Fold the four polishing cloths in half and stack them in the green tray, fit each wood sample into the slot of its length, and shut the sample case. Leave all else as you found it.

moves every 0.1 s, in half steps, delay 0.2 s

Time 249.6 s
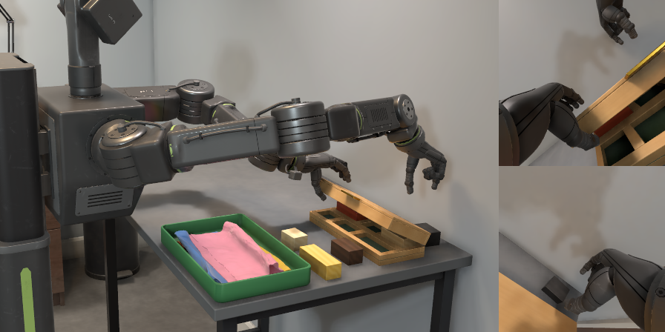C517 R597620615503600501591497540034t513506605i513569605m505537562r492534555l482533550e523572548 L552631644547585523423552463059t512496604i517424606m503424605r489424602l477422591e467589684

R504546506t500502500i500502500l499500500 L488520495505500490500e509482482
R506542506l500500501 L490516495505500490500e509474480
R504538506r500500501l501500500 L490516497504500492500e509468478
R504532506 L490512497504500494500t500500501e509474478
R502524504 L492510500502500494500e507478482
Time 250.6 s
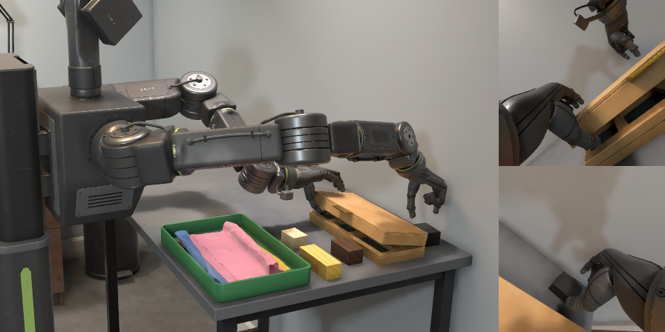C517 R599634616503600501592497539031t513509604i513569605m505536562r492534556l482533550e525578552 L550637643556579527429562466061t513498605i517424606m503424605r489424602l477422591e469584679

hold
hold
R498500502
R500504502 Lt500498500
R502508502
R502510502
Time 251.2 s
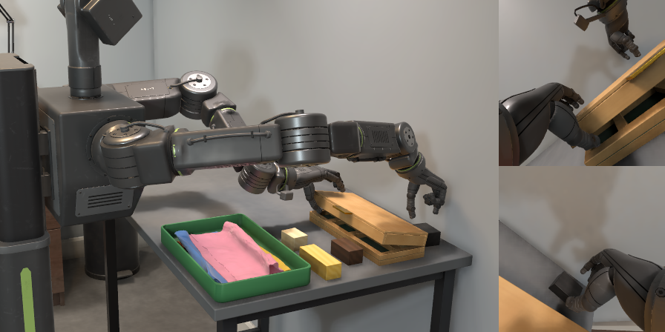C517 R599635616503600501592497539031t513509604i513569605m505536562r492534556l482533550e525578552 L550637643556579527429562466060t513498605i517424606m503424605r489424602l477422591e469584679

R502512502500502498500
R502512502
R502514502 Lt499498500
R500512502
R498512502
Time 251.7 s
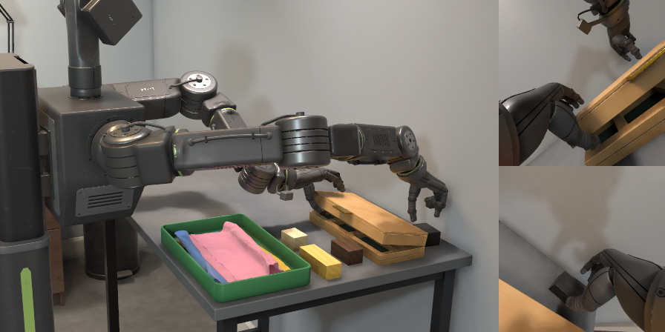C517 R600637617503600501592497539031t513509604i513569605m505536562r492534556l482533550e525580554 L550637643556579527429562466060t513497605i517424606m503424605r489424602l477422591e469584679

R498512502
R498514500
R498514500
R496514500
R496514500
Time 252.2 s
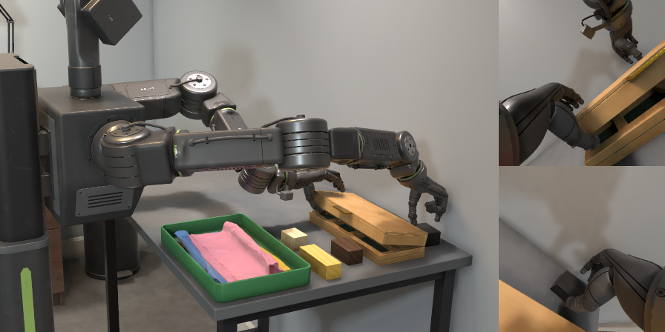C517 R600639617504600501592496538031t513509604i513569605m505536562r492534556l482533550e525581555 L550637643556579527429562466060t512497604i517424606m503424605r489424602l477422591e469584679

R496514500
R496514500500500500500
R496512500
R496512502
R496510502
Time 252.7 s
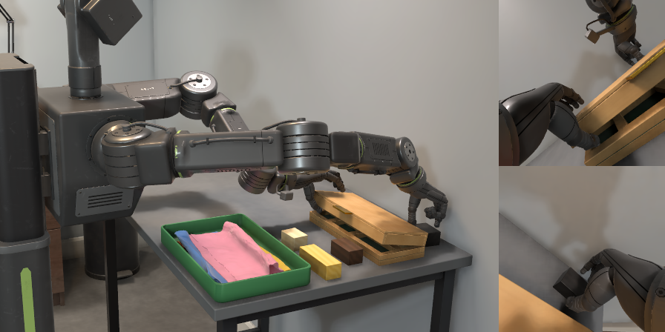C517 R600643617503600501592496538031t513509604i513569605m505536562r492534556l482533550e525583555 L550637643556579527429562466060t512497604i517424606m503424605r489424602l477422591e469584679

hold
hold
R498500500
Lt500499500
hold
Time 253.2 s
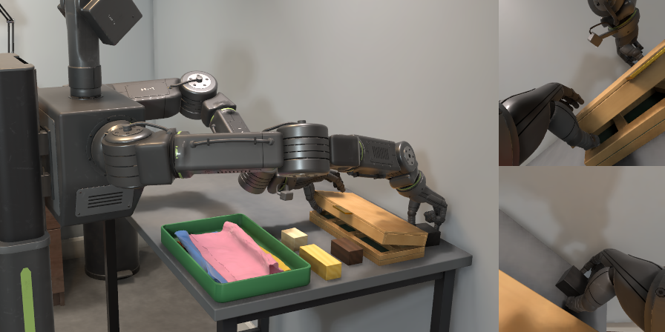C517 R600645617503600501592496538031t513509604i513569605m505536562r492534556l482533550e525584555 L550637643556579527429562466060t512497604i517424606m503424605r489424602l477422591e469584679

hold
Rt500505500i500495500
hold
Rt500505500i500495500
Rt500504500i500495500
Rt500504500i500495500 Lt500498500
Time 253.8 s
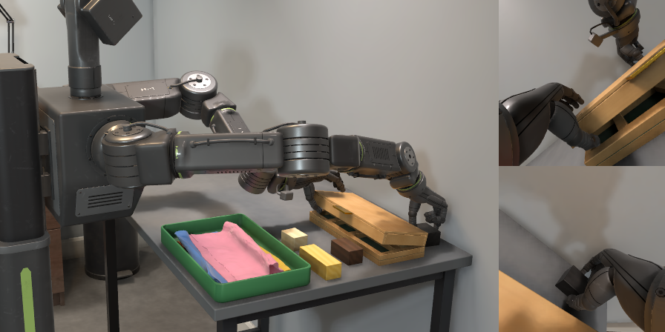C517 R601645617503600501592496538025t513513604i513565605m505536562r492534556l482533550e525584555 L550637643556579527429562466060t513497604i517424606m503424605r489424602l477422591e469584679

Ri500495500
Rt500499500i500499500
Rt500505499i501494499m500500499r500500499
Rt500511498i501489497m500500498r500500497l500500498
Rt501516497i502485496m500500497
Rm500500497
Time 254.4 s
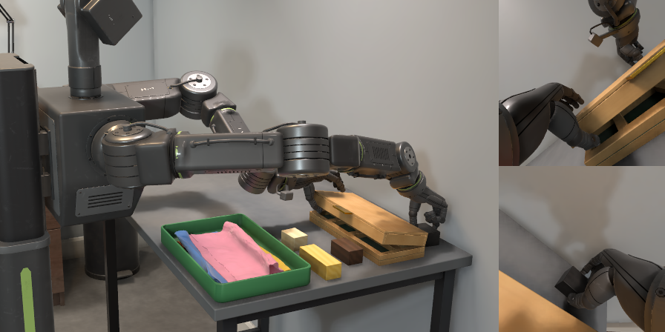C517 R601645617503600501592496538022t513515604i513562606m505536562r492534556l482533550e525584555 L550637643556579527429562466059t513497604i517424606m503424605r489424602l477422591e469584679

Rt501516497m500500497r500500498l501500498
Rm500500497r500500498
Ri501486497r500500498l501500498
Rt502515497m500500497r500500498l500500498 Lt499499501
hold
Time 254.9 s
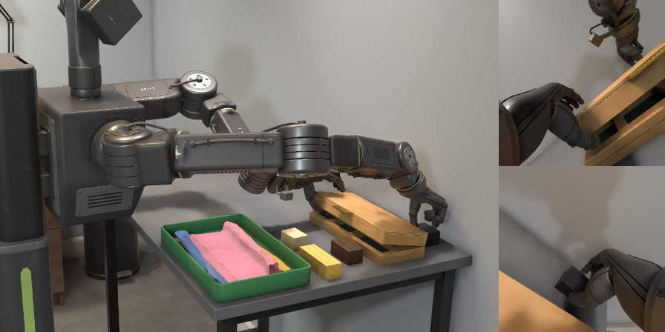C517 R601645617503600501592497538019t513517604i513560605m505536557r492534552l483533547e525584555 L550637643556579527429562466059t513497604i517424606m503424605r489424602l477422591e469584679

Rm500500498r500500498l500500498
R496494500
R496488500m500501498r500501498l500501498 Lt500498500
R494476500
R494462500 Lt500498499
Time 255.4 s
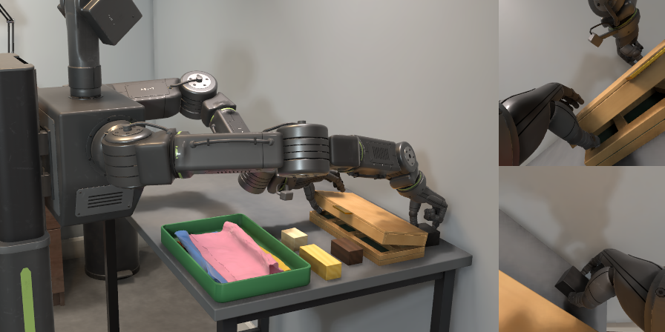C517 R601645617503600501592497538019t513517604i512560605m505536554r492533549l482533544e525584555 L550637643556579527429562466060t512498605i517424606m503424605r489424602l477422591e469584679

R494448498
R492434498t501515497m500501500r499501499l500501499
R490426495
R488422493500498500500
R488420491 L498496502
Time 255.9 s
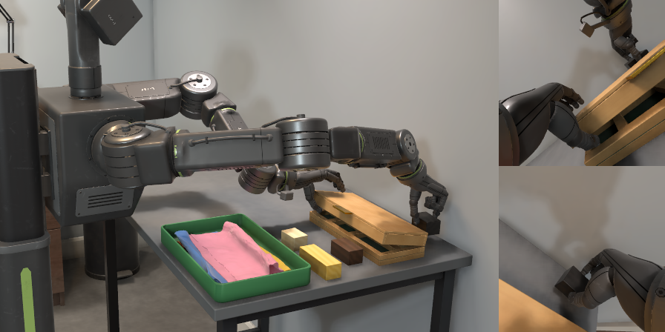C517 R600637617503600501592496538020t513517604i512560605m505538553r492535548l482534543e525581554 L550637643556579527429562466060t512497604i517424606m503424605r489424602l477422591e469584679

R487420489500496500500 L498494502500500502500
R487420487 L502488502498500506500
R483420487500496500500 L504482504498500508500
R481422487500496500500 L508474506495498512500t500499501
R477422485500496500500 L510468509493498514500
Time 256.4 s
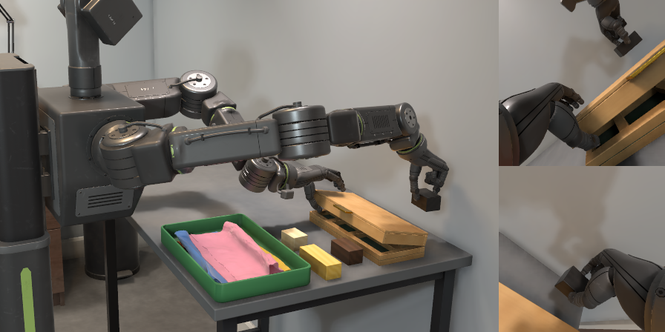C517 R598622615503600501592496540020t513517604i512560605m505538553r491535547l482535543e524574550 L550636643554580526428560465060t512497604i517424606m503424605r489424602l477422591e469583679

R477428485500494500500 L514464509491500516500t500498501
R477434485 L517462511491500516500
R481446489 L521462511491500516500
R484458491500496500500 L521466511493500514500t500497500
R488472495 L519472511493500512500e498480496
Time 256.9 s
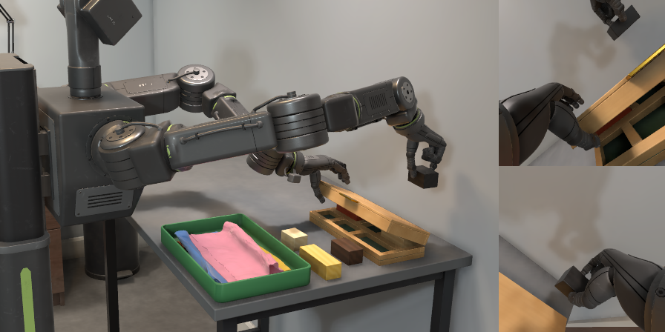C517 R595610612504600502590496542020t513517604i512560605m505538553r491535547l482535543e522569545 L552631644547585524424553463061t512498605i517424606m503424605r489424602l477422591e468580680

L514478509496500508500t501496500
R494490498 L510484507
L504492504498500502500
hold
L498498502
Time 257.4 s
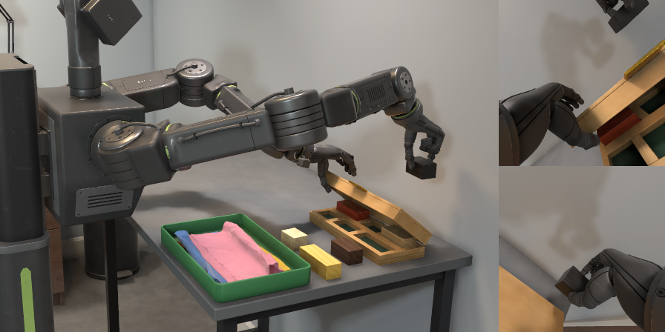C517 R593605611503600502590496544020t513517604i512560605m505538553r491535547l482535543e521567543 L556626645541589520420545461059t513496605i517424606m503424605r489424602l477422591e467576680

Lt500499500
hold
Rt500515497r500501499
L498498502i500503500m500505500r500504500l500506501
L500496502500500502500t499500500
L502494502t499500500m500505500r500504500
L504492504498502504500t500499500i500502500m500503500r500504500
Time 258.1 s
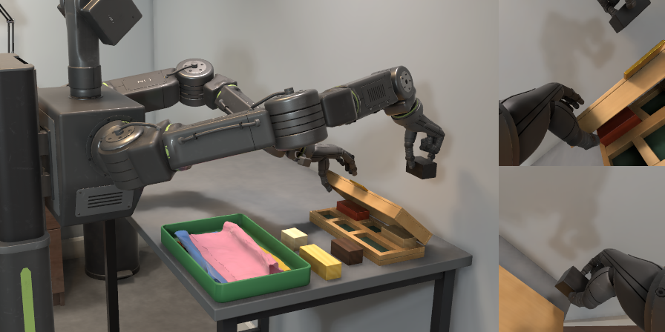C517 R593604611503600502590496544020t513517604i512560605m505538553r491536547l482535542e521567543 L556626646540589520420545461057t513496604i517426606m503426605r489426602l477426592e467576680

L508490506496502506500t500499500i500503500
L512486509496500508500t500499500
L517484511495500510500i500498500l500501500
L519482511495500510500t500489500i500502499m500503499r500503500l500503500
L521484513495500510500t501476498i500509499m500506499
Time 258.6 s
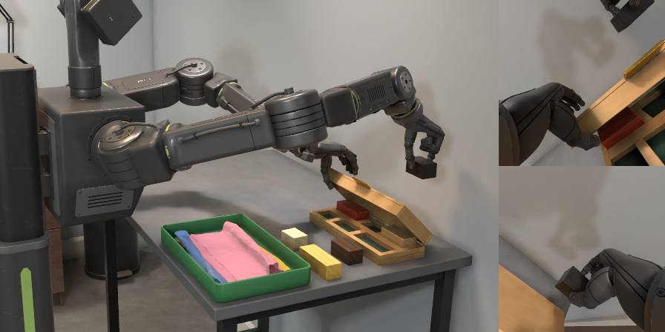C517 R593604611503600502590496544020t513517604i512560605m505538553r491536547l482535542e521567543 L557625646537591518418542460054t513497604i517429606m503430605r489430602l477429592e467576680

L523486513494500508500t503464493i500517498m500509498
L525488513494500508500t500502500i501499500m500498500r500498500l500498500
L525490513496500508500t499515501m500495501
L523494513495500510500t499524503i500491501
L523496513495500510500t500510500e511526483
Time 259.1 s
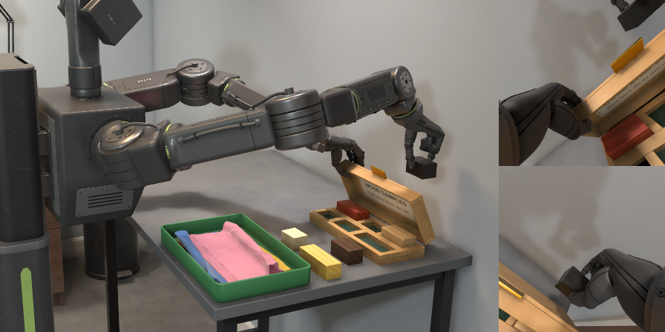C517 R593604611503600502590496544020t513517604i512560605m505538553r491536547l482535542e521567543 L562622648531594515416535459021t514472602i517439605m503437604r489433602l476431592e468576678

L523498513495500510500t500502500i500499500e511528481
L523500515496500508500t500498500e511530481
L523502515496500508500e511528477
L523502515496500508500t500498500e511526473
Re500494508 L523504515495500510500e516526467
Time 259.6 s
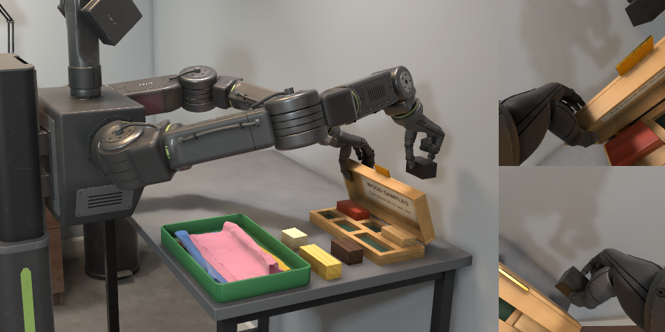C517 R593604611503600502590496544020t513517604i512560605m505538553r491536547l482535542e521567543 L567622651524596512414527458048t513492604i518431605m503431605r489431602l476429592e470579675

L523506515495500510500
L523506513493500510500
L521508513495500510500
L519508511496500508500
L515510511496500508500
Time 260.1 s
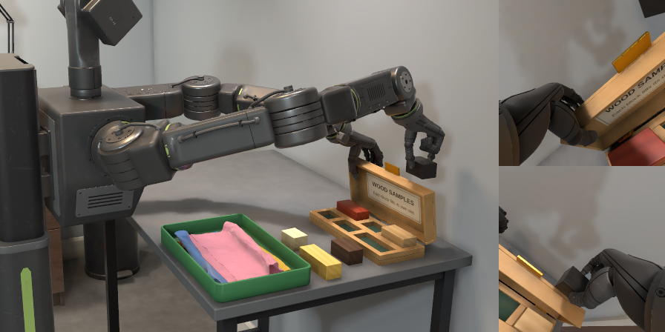C517 R593604611503600502590496544020t513517604i512560605m505538553r491536547l482535542e520566543 L572623654518598509412520457047t513490604i518431605m503431605r489431602l476429592e472583669

L512508509
L508506508498500504500
hold
hold
L496500500
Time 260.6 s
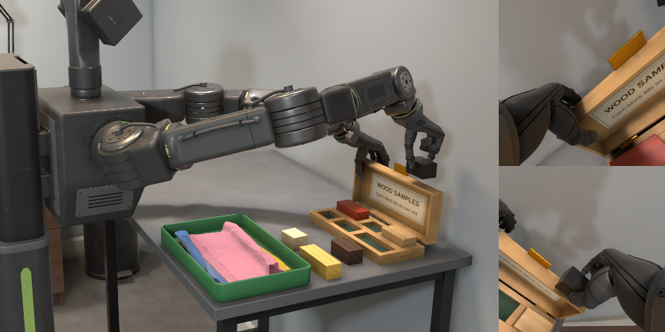C517 R593604611503600502590496544020t513517604i512560605m505538553r491536547l482535542e520566543 L576625655513599507411515457047t513490604i518431605m503431605r489431602l476429592e474586660

hold
hold
hold
hold
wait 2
L492498502
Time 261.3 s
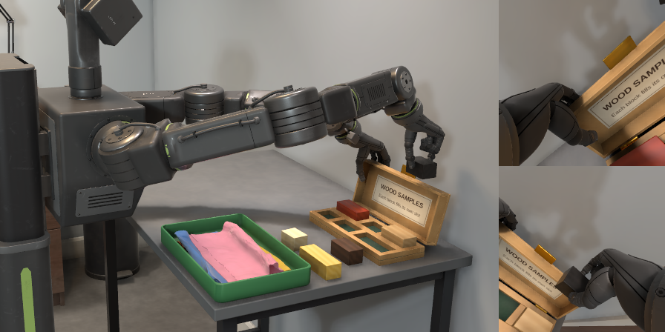C517 R593604611503600502590496544020t513517604i512560605m505538553r491536547l482535542e520566543 L576625655513599507411515457047t513490604i518431605m503431605r489431602l476429592e475586657

hold
hold
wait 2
L494488500
L494478502
L494460502498500500500
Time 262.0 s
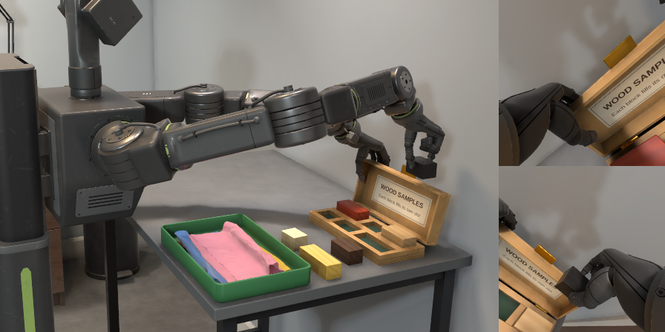C517 R593604611503600502590496544020t513517604i512560605m505538553r491536547l482535542e520566543 L576625655513599507411515457047t513490604i518431605m503431605r489431602l476429592e474586658

L494444502
R490498499 L492428506
R482498497 L485424511498500502500
R470498492 L472434531
R458498490498498500500 L457450548498500504500
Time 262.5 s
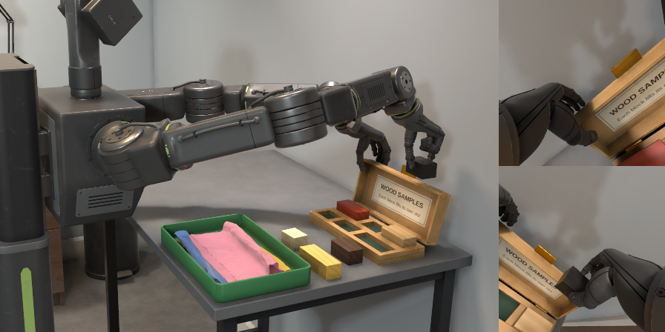C517 R593604611503600502590496544020t513517604i512560605m505538553r491536547l482535542e520566543 L576620656513599506411514457047t513490604i518431605m503431605r489431602l476429592e474583657

R446500489498496502500 L445468565e468476619
R439500487 L436480575498500504500e462478620
R436504489500496502500 L428488574498500504500e452484620
R440510493 L422494568498500506500
R450520503 L415500558498500506500
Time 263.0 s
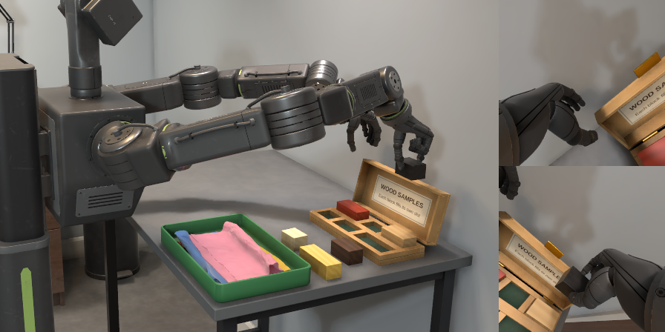C517 R586605609503600501589497545020t512517604i512560605m505538553r491536547l482535542e519565537 L570609664511599505411512457047t513490604i518431605m503431605r489431602l476429592e470577672

R459532514498498500500 L409504547496500506500e441488595
R469542524 L404508541496500506500e435480589
R474548533 L402510537496500508500e428470580
R476552539 L400514535e430468571
R480552539 L400514533496500508500e427474566
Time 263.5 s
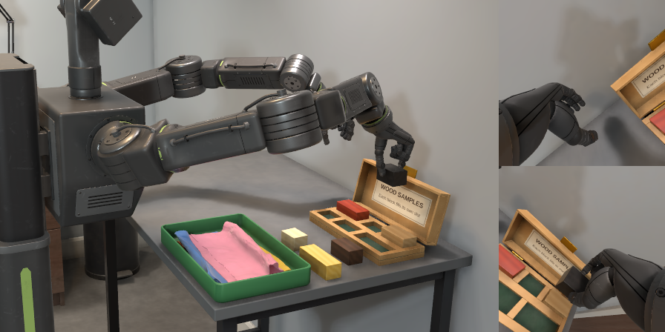C517 R577609610503600501589497546020t512517604i512560605m505538553r491536547l482535542e517565532 L555609675509600504411509456047t513490604i518431605m503431605r489431602l476429592e459574693

R480554539 L400514533496500508500e429480560
R480556539 L400512533496500508500e425476554
R482556537 L400512533498500508500e425480550
R484558533 L400512531498500508500e423486548
R491558528t502515497 L408512529498500508500
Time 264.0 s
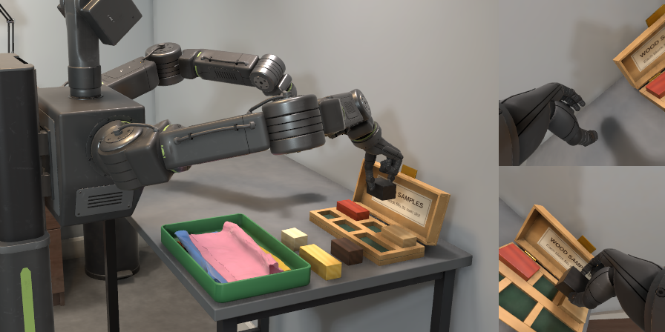C517 R574620617503600500588497547020t512517604i512560605m505538553r491536547l482535542e520568537 L536611682505600502410505456047t513490604i518431605m503431605r489431602l476429592e445569707

R495562522 L419510526
R497560514 L437508521498500506500
R502554508 L453506514498500504500
R500542504 L472504507
R500530502
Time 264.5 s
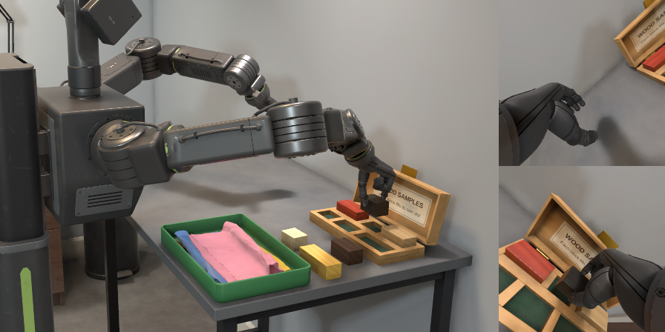C517 R572631622503600500588497547020t513517604i512560605m505538553r491536547l482535542e522572542 L519613687501600500410501456047t513490604i518431605m503431605r489431602l476429592e431567715

hold
R500508500
hold
L498498500
hold
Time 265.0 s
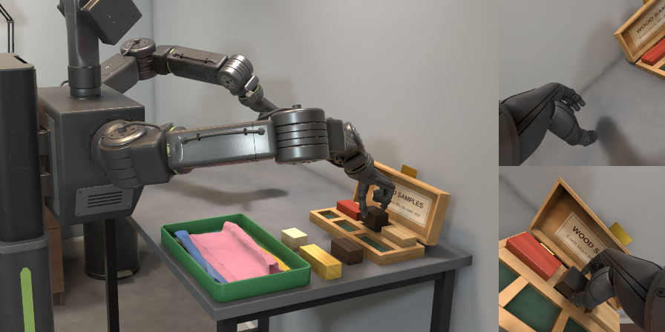C517 R573638623503600500588497547020t513517604i512560605m505538553r491536547l482535542e523574543 L516614688500600500410500456047t513490604i518431605m503431605r489431602l476429592e429568717

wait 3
R498498498 L500498498
hold
hold
L500500500
hold
hold
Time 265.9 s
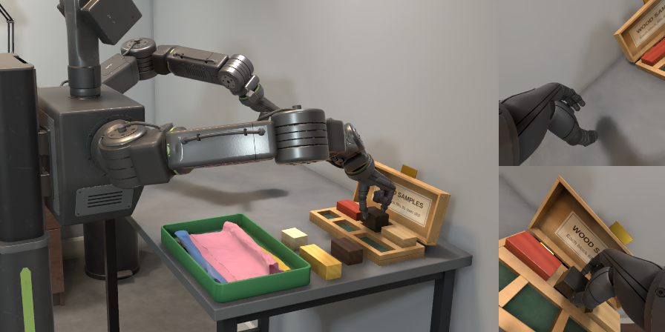C517 R573638623503600500588497547020t513517604i512560605m505538553r491536547l482535542e523575543 L516614688500600500410500456047t513490604i518431605m503431605r489431602l476429592e429568716

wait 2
R500500498
R500502498500498502500
R502504498500496502500
hold
R500504500
hold
R498504500
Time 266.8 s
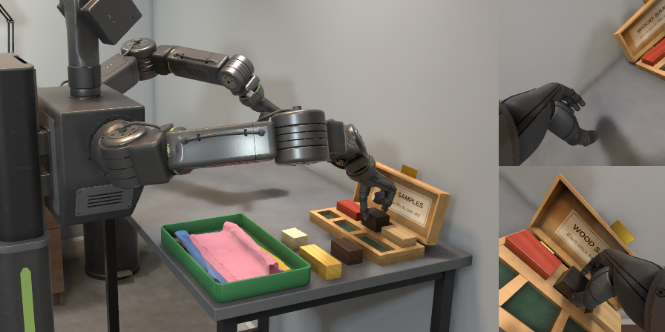C517 R573638623502600500588498547020t513517604i512560605m505538553r491536547l482535542e523575543 L517614688500600500410500456047t513490604i518431605m503431605r489431602l476429592e429568716

R498504500t500515497
R498504498
R498504498
R498504498
R498504500
